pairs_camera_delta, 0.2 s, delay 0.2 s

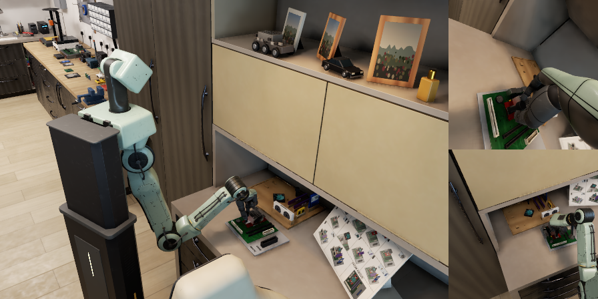R 102 289 1701, 16 87 47, 31 -49 81, 16, tips 19 32 148, 21 81 150, 8 52 89, -13 48 79. Base. Camera 1148, 1 -88 -47

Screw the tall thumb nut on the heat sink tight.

position x=+1 y=+0 z=+1 rotation rx=+1.0 ry=+5.4 rz=+12.7 grip=+1 thumb thumb_x=+0 thumb_y=+0 thumb_z=+0 index index_x=-1 index_y=-1 index_z=+0 middle middle_x=+0 middle_y=+0 middle_z=+0 ring ring_x=+0 ring_y=+0 ring_z=+0 | base forward=+0 left=+0 turn_left=+0.0
